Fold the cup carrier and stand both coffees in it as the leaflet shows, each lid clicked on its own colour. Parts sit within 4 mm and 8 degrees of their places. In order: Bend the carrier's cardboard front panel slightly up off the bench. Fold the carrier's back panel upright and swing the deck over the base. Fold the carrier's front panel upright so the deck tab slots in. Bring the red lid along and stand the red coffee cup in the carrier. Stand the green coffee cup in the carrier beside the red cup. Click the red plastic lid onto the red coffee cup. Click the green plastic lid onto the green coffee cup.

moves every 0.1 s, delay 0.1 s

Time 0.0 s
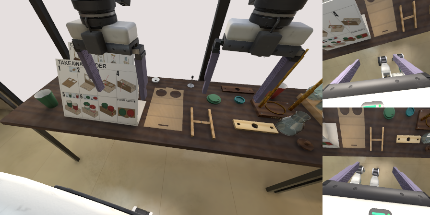C547 R550556317500600500596500472128e601500263 L473557322501600500596499472128e401501301

hold
B503500504
B509500514
B518500528
R499501502 L499501501 B528501542
B536502553
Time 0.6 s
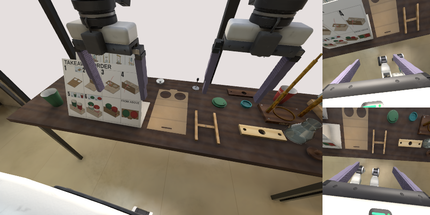C547 R550556317500600500596500472128e601500263 L473557322500600500596500472128e401501302

B541503562
L499500501 B545503569
R499500500 B548503573
B548503574
B547503572
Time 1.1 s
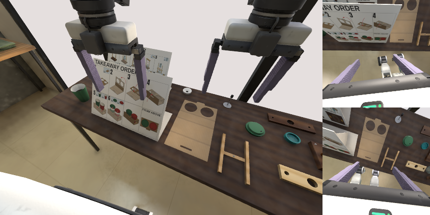C547 R550556317500600500596500472128e600500263 L472557322501600500596499472128e400501301

B544503567
B539502560
B532502550
B524501538
B515501524
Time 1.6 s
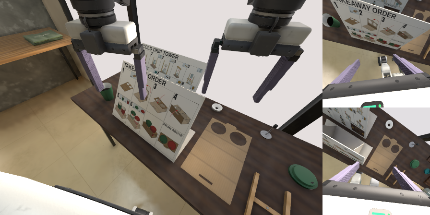C547 R550556317500600500596500472128e601500263 L472557322501600500596499472128e401501301

R501499499 L501500499 B507500510
R502499498
L501499499
hold
hold
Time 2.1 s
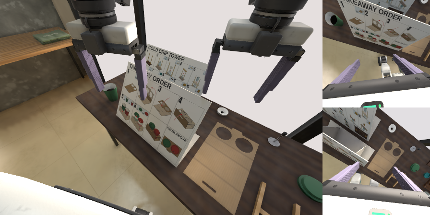C547 R550556317500600500596500472128e601500263 L473557322500600500596500472128e401501301

hold
hold
L506506495500501500460
L514513489500503500460
L523521482500505500460
R501501499500500500460 L528527478500506500460
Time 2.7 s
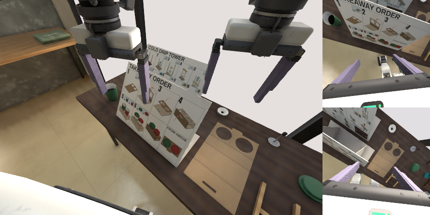C547 R550556317500600500596500472128e601500263 L477560319500600500595500469105e404501304

R504508495500502500460 L531531475500506500470e525499513
R509517490500504500460 L533532474500506500500e529499514
R514529484500507500500 L534532474500507499500e533502515
R516538480500509500460 L533532473500507499500e536503514
R516544479500510500465 L533532473500506499500e540504513
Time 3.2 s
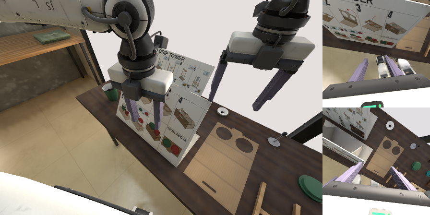C547 R555566312500600500593500464089e609505258 L494578304500600500590500457064e422501311

R516546480500510500500 L533532474499506500500e543506512
R515548482500509500500 L533532475499507500500
R513550484499509501500 L533533474500507499500
R510551487499510501500 L533533474500506499500
R509551489500510500500e507519497 L533532474500506499500
